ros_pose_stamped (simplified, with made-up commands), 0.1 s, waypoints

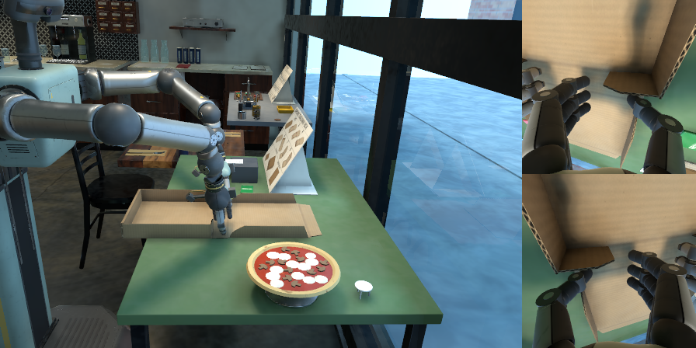R 620 -93 828, 15 24 -96, -6 97 23, 52, tips 0 -34 144, 23 36 147, 0 35 146, -23 35 146. L 618 69 829, 16 -24 -96, 3 97 -24, 54, tips 0 37 144, 23 -36 147, 0 -35 147, -23 -36 147. Base. Camera 656 -1282 1459, 6 93 -36, 100 -5 4
right_pose: {position: {x: 0.6201, y: -0.0926, z: 0.8279}, orientation: {x: -0.021, y: 0.990, z: 0.118, w: 0.079}}
right_gripper: {position: 0.0519}
right_thumb: {thumb_x: 0.0000, thumb_y: -0.0342, thumb_z: 0.1436}
right_index: {index_x: 0.0230, index_y: 0.0363, index_z: 0.1465}
right_middle: {middle_x: 0.0000, middle_y: 0.0354, middle_z: 0.1462}
right_ring: {ring_x: -0.0230, ring_y: 0.0351, ring_z: 0.1463}
left_pose: {position: {x: 0.6179, y: 0.0692, z: 0.8292}, orientation: {x: 0.004, y: 0.989, z: -0.122, w: 0.083}}
left_gripper: {position: 0.0543}
left_thumb: {thumb_x: 0.0000, thumb_y: 0.0365, thumb_z: 0.1440}
left_index: {index_x: 0.0230, index_y: -0.0362, index_z: 0.1470}
left_middle: {middle_x: 0.0000, middle_y: -0.0355, middle_z: 0.1465}
left_ring: {ring_x: -0.0230, ring_y: -0.0356, ring_z: 0.1465}
base: {forward: 0.0000, left: 0.0000, turn_left: 0.000}

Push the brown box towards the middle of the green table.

right_pose: {position: {x: 0.6684, y: -0.0968, z: 0.8181}, orientation: {x: -0.025, y: 0.988, z: 0.128, w: 0.081}}
right_gripper: {position: 0.0593}
right_thumb: {thumb_x: 0.0000, thumb_y: -0.0417, thumb_z: 0.1464}
right_index: {index_x: 0.0230, index_y: 0.0365, index_z: 0.1462}
right_middle: {middle_x: 0.0000, middle_y: 0.0351, middle_z: 0.1464}
right_ring: {ring_x: -0.0230, ring_y: 0.0351, ring_z: 0.1465}
left_pose: {position: {x: 0.6658, y: 0.0625, z: 0.8204}, orientation: {x: 0.001, y: 0.988, z: -0.130, w: 0.089}}
left_gripper: {position: 0.0566}
left_thumb: {thumb_x: 0.0000, thumb_y: 0.0395, thumb_z: 0.1460}
left_index: {index_x: 0.0230, index_y: -0.0358, index_z: 0.1470}
left_middle: {middle_x: 0.0000, middle_y: -0.0357, middle_z: 0.1466}
left_ring: {ring_x: -0.0230, ring_y: -0.0355, ring_z: 0.1466}
base: {forward: 0.0006, left: 0.0005, turn_left: -0.001}
